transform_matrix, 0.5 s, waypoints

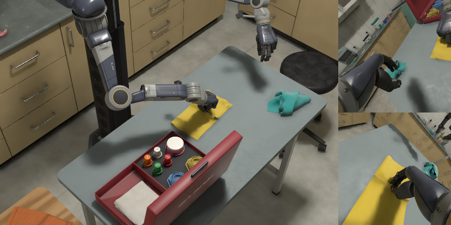R 432 72 817, 0 0 -100, -2 100 0, 0, tips 17 45 121, 23 58 125, 6 56 123, -10 43 56, -22 42 51. L 506 371 983, 12 -8 -99, -81 56 -14, 34, tips 15 -22 124, 24 -71 125, 6 -71 125, -10 -40 66, -21 -39 59. Base. Camera 1255 -1076 2353, -45 50 -74, 74 67 0
right matrix: -1.000 -0.016 -0.003 0.432 -0.016 1.000 -0.003 0.072 0.003 -0.003 -1.000 0.817; gripper: 0.000; thumb: 0.017 0.045 0.121; index: 0.023 0.058 0.125; middle: 0.006 0.056 0.123; ring: -0.010 0.043 0.056; little: -0.022 0.042 0.051
left matrix: -0.569 -0.814 0.119 0.506 -0.822 0.563 -0.082 0.371 -0.001 -0.144 -0.990 0.983; gripper: 0.034; thumb: 0.015 -0.022 0.124; index: 0.024 -0.071 0.125; middle: 0.006 -0.071 0.125; ring: -0.010 -0.040 0.066; little: -0.021 -0.039 0.059
base: 0.000 0.000 0.000

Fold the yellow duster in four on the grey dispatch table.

right matrix: -1.000 -0.016 -0.003 0.432 -0.016 1.000 -0.004 0.068 0.003 -0.004 -1.000 0.818; gripper: 0.016; thumb: 0.015 0.030 0.125; index: 0.024 0.063 0.126; middle: 0.006 0.063 0.126; ring: -0.010 0.040 0.065; little: -0.021 0.039 0.058
left matrix: -0.578 -0.808 0.114 0.506 -0.816 0.571 -0.084 0.370 0.003 -0.142 -0.990 0.982; gripper: 0.033; index: 0.024 -0.070 0.125; ring: -0.010 -0.040 0.065; little: -0.022 -0.039 0.059
